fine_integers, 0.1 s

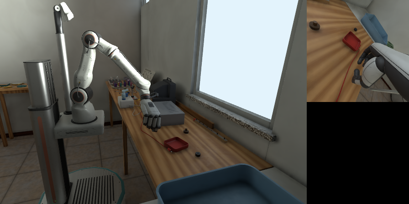R 475 -225 853, -15 -4 -99, 33 -94 -2, 11, tips 24 44 155, 25 90 156, 9 62 105, -14 57 94, -30 56 84. Base. Camera 240 -1221 1358, 23 93 -30, 97 -24 2
47492,-22522,85340,30770,5214,-2480,1060,2446,4380,15465,2514,8966,15641,889,6174,10497,-1433,5732,9399,-3014,5552,8446,0,0,0

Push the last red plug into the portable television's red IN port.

47479,-23098,84687,30603,5153,-2786,1056,2427,4377,15458,2493,8884,15643,891,6181,10466,-1448,5739,9339,-3042,5578,8449,-22,13,5
